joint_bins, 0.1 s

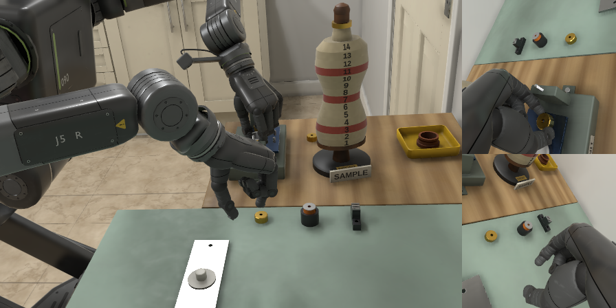R joints 116 80 -109 113 94 -50 -3, 473 -324 103, 0 0 -100, 82 57 0, 17, tips 15 24 124, 15 70 126, 7 43 74, -10 41 66, -22 39 60. L joints 106 24 -105 110 64 -48 48, 465 -45 60, 0 0 -100, -64 77 0, 9, tips 16 -29 124, 16 -63 126, 6 -44 69, -10 -40 61, -21 -40 54. Torso joints 186. Base. Camera 559 -919 518, -15 86 -48, 99 11 -10

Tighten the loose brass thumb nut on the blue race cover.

128 128 128 128 128 128 128 46 128 128 128 128 128 128 128 128 128 128 128 128 128 128 128 128 127 129 130 121 121 141 30 128 128 128 128 128 128 128 128 128 128 128 128 128 128 128 128 128 128 128
